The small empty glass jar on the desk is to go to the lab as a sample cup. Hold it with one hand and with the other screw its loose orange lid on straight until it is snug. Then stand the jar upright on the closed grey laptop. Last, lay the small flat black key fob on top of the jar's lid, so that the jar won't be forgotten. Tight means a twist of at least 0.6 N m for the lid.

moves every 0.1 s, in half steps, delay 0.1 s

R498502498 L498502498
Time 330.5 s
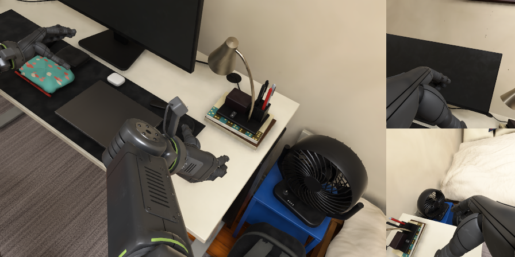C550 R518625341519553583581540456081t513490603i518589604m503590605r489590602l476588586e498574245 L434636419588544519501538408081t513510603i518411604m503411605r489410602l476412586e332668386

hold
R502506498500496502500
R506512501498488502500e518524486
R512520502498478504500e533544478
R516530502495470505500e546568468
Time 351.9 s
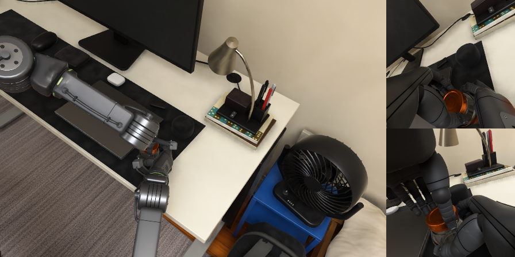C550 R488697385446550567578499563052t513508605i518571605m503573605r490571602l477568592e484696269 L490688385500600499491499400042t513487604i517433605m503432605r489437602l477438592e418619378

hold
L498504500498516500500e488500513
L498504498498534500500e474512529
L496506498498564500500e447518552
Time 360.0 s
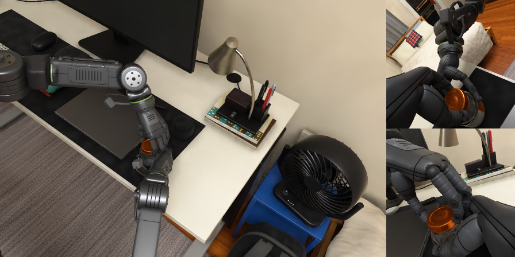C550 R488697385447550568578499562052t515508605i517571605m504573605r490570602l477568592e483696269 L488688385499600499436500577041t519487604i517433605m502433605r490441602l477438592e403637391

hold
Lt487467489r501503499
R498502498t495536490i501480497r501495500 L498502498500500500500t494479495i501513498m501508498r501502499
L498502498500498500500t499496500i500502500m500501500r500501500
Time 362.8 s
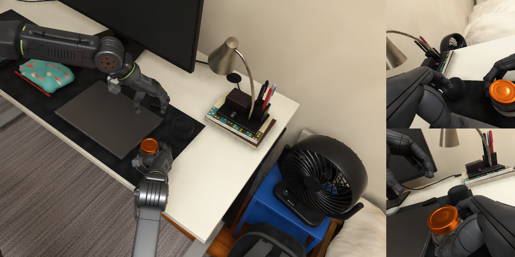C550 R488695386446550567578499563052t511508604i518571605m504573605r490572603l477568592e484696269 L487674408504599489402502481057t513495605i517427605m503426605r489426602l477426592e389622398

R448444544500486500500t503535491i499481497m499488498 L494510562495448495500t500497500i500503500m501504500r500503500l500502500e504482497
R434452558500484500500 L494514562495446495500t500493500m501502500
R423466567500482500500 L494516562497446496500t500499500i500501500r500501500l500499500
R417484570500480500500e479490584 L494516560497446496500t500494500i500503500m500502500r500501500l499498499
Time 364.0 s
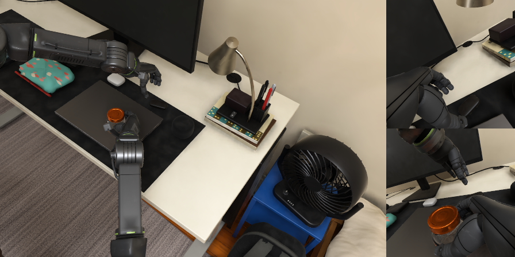C550 R461693409432550554562500579051t512508604i518571605m503573605r490571603l477568592e481692294 L486683439523597493457504410050t513492605i517429605m504429605r489428602l477430593e397622395

Rt503535491r501495499 L497516524500474498500
hold
hold
hold
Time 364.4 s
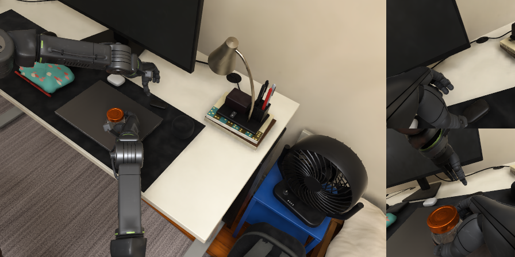C550 R461693409432550554562500579051t514508604i518571605m503573605r490571602l477568592e481692294 L486685442524597496468504405050t513492605i517429605m504429605r489428602l477430593e399625394

hold
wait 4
Rt500522497i499488499m500493499r500497500 L507506495500498500500t500499500r500502500l500499499
Rt500504500i500498500m500499500r500499500 L513514492t500493500i500503500m500502500l500499499
Rt500499500i500501500m500501500r500501500l500501500 L524530489500496500500t500499500i500502500l499496499
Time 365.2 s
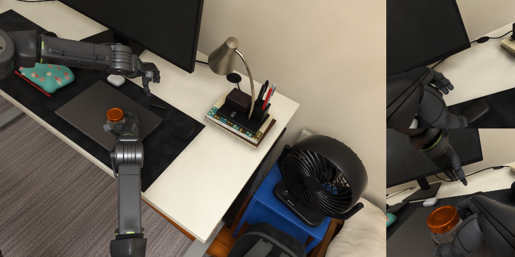C550 R461693409432550554562500579053t514507604i518572605m503574605r490571602l477568592e481692294 L487686442524597496468504405049t513491605i517430605m504429605r489430602l478431593e401626393

Rt500499500i500501500m500501500r500502500l500502500 L528542485500494500500t500494500i500503500m500502500l499497498
Rt500499500i500502500m500502500r500502500l500503500 L526554487500494500500t500502500i501500500l499498499
Rt500499500i500502500m500503500r500503500l500503500 L522558489500494500500i500499500l499499499
Rt500492499i500507500m500507500r500507500l500507499 L513556492i500499500l499498499
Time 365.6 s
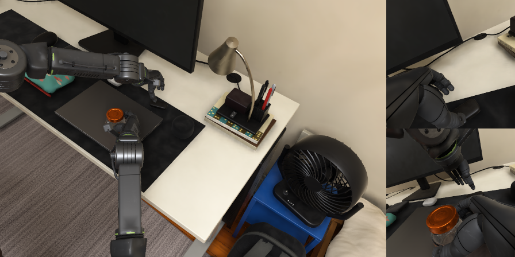C550 R461693409432550554562500579057t514505604i518574605m503576605r490573602l476570592e481692294 L491693441524597496471503404044t513488605i518432605m504431605r489430602l478431593e406630390

Rt499488500i500511501m500512500r500512500l500510497 L507550495502496498500t500499500i500503500m500503500r500503500l499496498
Rm500511500r500509500l500511496 L501540496t500493500m500502500l499500498
Ri500505500m500506500r500506500 L498532498t500498500i500502500m500502500r500502500l500495498
Rm500500499 L498522498500500500500t500492499i500504499m500503499r500501500l500501499
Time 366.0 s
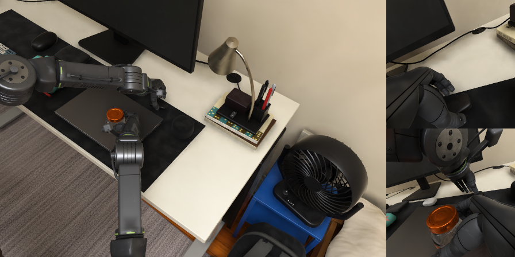C550 R461693409432550554562500579081t513493604i518585606m503587606r490584602l476581589e481692294 L492700440525597497473504404041t513486605i518434605m504433605r489433602l477431593e410637386

Rm500498500 L498514498t500502500i499500500m500501500
Li500499500
Rm500499500 Li500498500
hold
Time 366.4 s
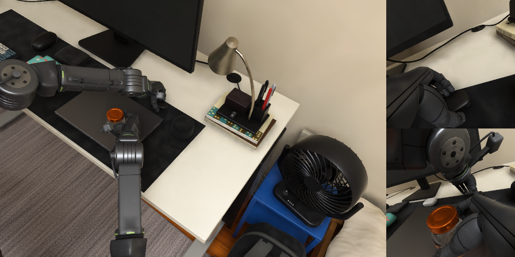C550 R461693409432550554562500579081t513493604i518585606m503586605r490586602l476583588e481692294 L492702440524597497473504404040t513486605i517434605m504434605r489433602l477431592e411640385

hold
R505498495 Lt500494500i500506500m500505500r500506500l500504500
R512490487 Lt500488500i500511500m500511500r500511500l500509500
R525480477 Lt500491500i500509500m500509500r500509500l500507500
R538468469 Lt501488497i500505499m500504499r500507500l500506499
R547460462 Lt502476491i500511496m500507497r500507500l500506499
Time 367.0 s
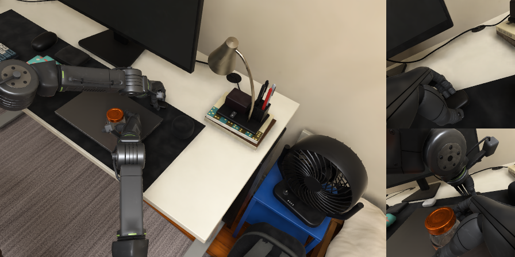C550 R463691407432550554562500579080t513493604i518585606m503585605r490586602l476583588e484691292 L492702440524597497473504404025t513479605i518442605m504441606r489440602l477439592e411640385

R552452458 Lt503468485i499516494m500510496r500505500
R552448458 Lt503471487i499517494m500511496r500506500
R552446458 Lt503473488i499518494m500512496r500506499
R550446458 Ll500501500
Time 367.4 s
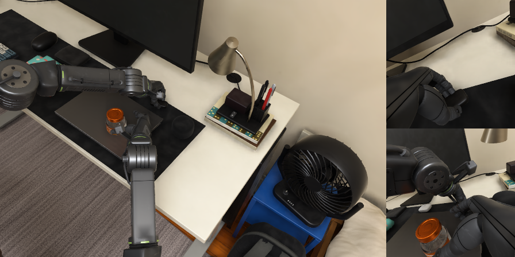C550 R471684401432550554562500578080t513493604i518585606m503585605r490586602l476583588e490689288 L492702440524597498472505404020t513474603i517442605m503441605r489441603l477444591e411640385

R549444460e539474477 L497500496
R547444462 L495486493
R543446465 L493466493t502473488r501506498
R534456470 L489438491t501476490i500516496m501510497
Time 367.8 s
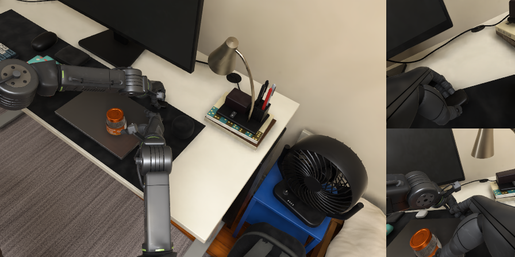C550 R479675395432550554562500578080t513493604i518585606m503585605r490586602l476583588e497685283 L492702440524597497473504404020t514475604i517443604m503442605r489443603l477445591e410639385

R523466479 L484418484t499482494i500512497m501507498r500503499e463424534
R512480487 L473406474t499481493r500502499e453418538
L464406467t499479492i500513496m500508497e439418537
L453414456t500478491
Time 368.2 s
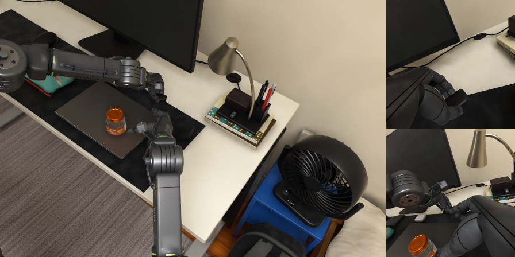C550 R484668391432550554562500579080t513493604i518585606m503585605r490586602l476583588e501682281 L490688437525597497473504404021t514476604i517443605m504442605r489444602l477445591e402625392

L445424445t500475491i500516496m500511497l500503500
L436440435t500476491
L428458428
L423478424t500477492i499513496m501509497r500502500e427452517
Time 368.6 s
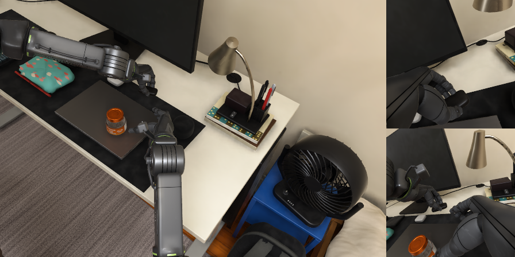C550 R485668391432550554562500579080t513493604i518585606m503585605r490586602l476583588e501682281 L481676429525597498473505404020t513476604i518444605m503443606r489444602l477447591e389614397

L421496421t500480494i499510497m500507498r500501500e434462514
L425512424t500484495i499508497m500506498e442474511
L430522429t500486496i500507498e450486510
L445526443t500488497i500506498m501505498e467494506
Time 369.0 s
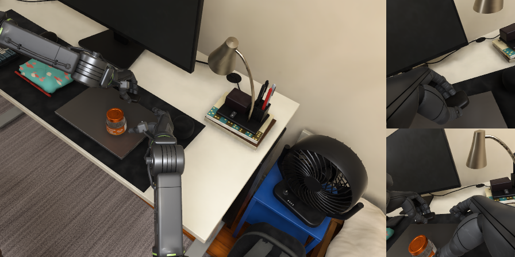C550 R484668391432550554562500579080t513493604i518585606m503585605r490586602l476583588e501681281 L470675418525597498473505404021t512477605i517444605m503443606r489444602l477448591e381610399

L459524458r500501500
L475516475t500486496m500506498
Lt500487496m500505498
L495504495t500488497i500505499
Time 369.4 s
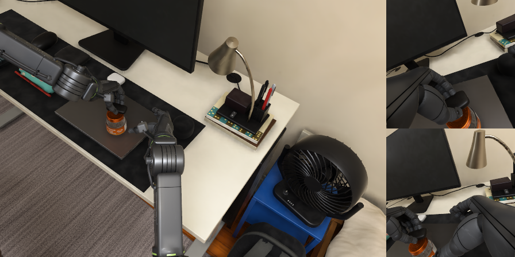C550 R484668391432550554562500579080t513493604i518585606m503585605r490586602l476583588e501682281 L463678410525597497473504404022t512478605i518444605m504443606r489443602l477448591e376609400

hold
Lt501486496i500506498
Lt501485496i500507498m500506498
L498504498
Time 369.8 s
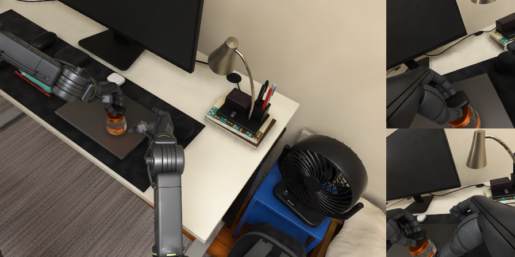C550 R484668391432550554562500579080t513493604i518585606m503585605r490586602l476583588e501682281 L462678410525597497473504404022t512478605i518444605m504443605r489443602l477448591e376609400

L496506498
L496510498
L494512497
L494512497i499507498
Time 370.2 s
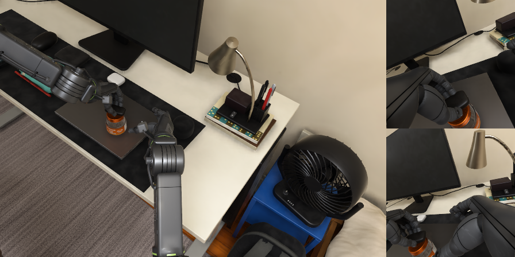C550 R484668391432550554562500579080t513493604i518585606m503585605r490586602l476583588e501682281 L462679410525597497473504404021t512477605i518444605m503443605r489443602l477448591e376610400

L496510498
L498510500
L498510500
L498510498
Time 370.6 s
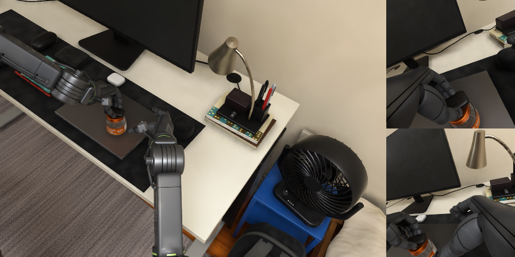C550 R484668391432550554562500579080t513493604i518585606m503585605r490586602l476583588e501682281 L462681410525597497473504404021t512477605i517444605m503443605r489444602l477448591e375611400

L498500498t501482495i500508498r500502499
Lt501481494i500509498m500507498
hold
hold
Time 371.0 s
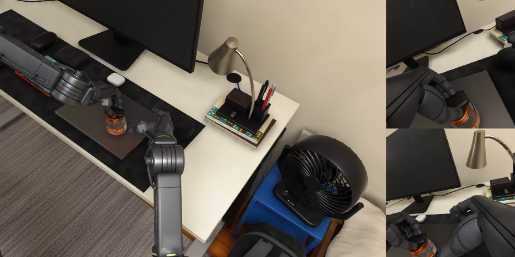C550 R484668391432550554562500579080t513493604i518585606m503585605r490586602l476583588e501682281 L462681409525597497473504404021t512477605i517444605m503443605r489444602l477448591e375611400

hold
hold
Lt501484496i500508498m501506498r500501500
Lt500493498i500503499m500503499
Lt500501500i500499500m500499500r500499500
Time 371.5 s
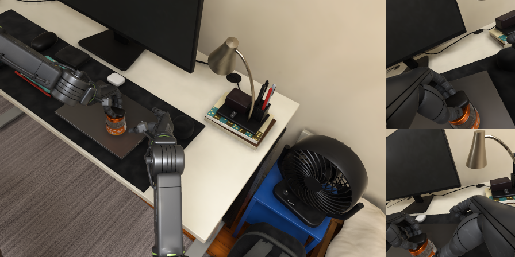C550 R484668391432550554562500579080t513493604i518585606m503585605r490586602l476583588e501682281 L462681409525597497473504404022t512478605i518444605m503442606r489444602l477448591e375611400

Lt500501500r500499500l500499500
Lt500501500i500498500m500498500r500498500l500497500
Lt500502500i500498500m500498500r500497500l500496500
Lt500505500i500495500m500496500r500495500l500494500
L498498500t500510500i500491500m500491500r500490500l500489500
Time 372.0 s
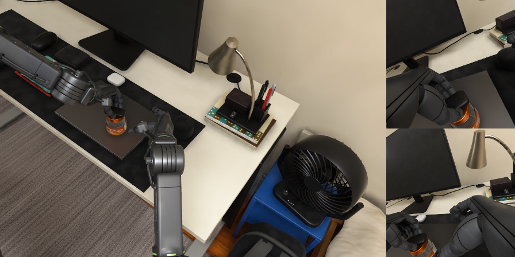C550 R484668391432550554562500579080t513493604i518585606m503585605r490586602l476583588e501682281 L462681409525597497473504404027t512480605i518441605m503440606r489441602l477445591e375611400

L498494500t500513500i500488500m500488500r500489500l499483501
L496484499m500491500r500491500l500486500
L490464501
L480444501t500502500
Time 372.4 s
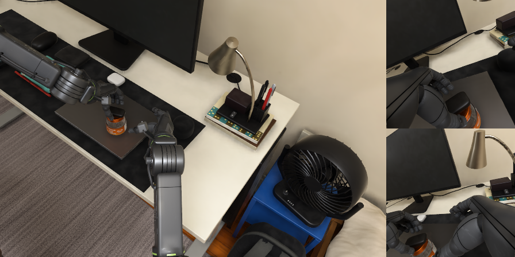C550 R485668391432550554562500579080t513493604i518585606m503585605r490586602l476583588e501682281 L461679410525597497473504404051t512492605i518429605m503429606r489430602l477428592e375610400

L463430505l500499500
L444424511e432456493
L426434515e416462491
L413444517e405472490
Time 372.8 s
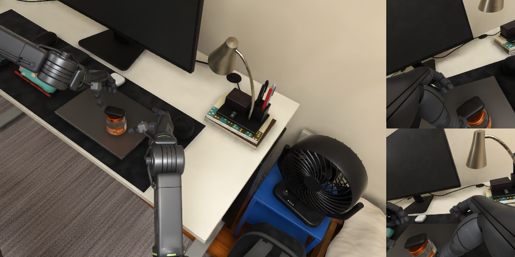C550 R485668391432550554562500579080t513493604i518585606m503585605r490586602l476583588e501682281 L455668411525597497473504404053t512493605i518429605m503428606r489429602l477426592e368605400

L407460518e399486489
L409470519
L423482516
L444490513
